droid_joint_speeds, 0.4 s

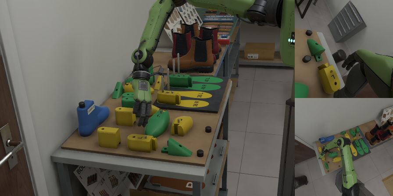R joints -49 107 97 18 51, 439 -421 129, 25 -14 -96, 50 86 0, 68, tips 15 5 124, 24 88 126, 7 88 125, -10 40 66. Torso joints 800. Base. Camera 1178 534 746, -58 -71 -41, -75 65 -7

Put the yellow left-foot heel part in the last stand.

[0.00, -0.01, -0.01, 0.01, -0.01, 0.29, 0.000, 0.000, 0.000, 0.000, 0.000, 0.000, 0.000, 0.000, 0.000, 0.000, 0.000, 0.000, 0.000, 0.000, 0.000, 0.175]
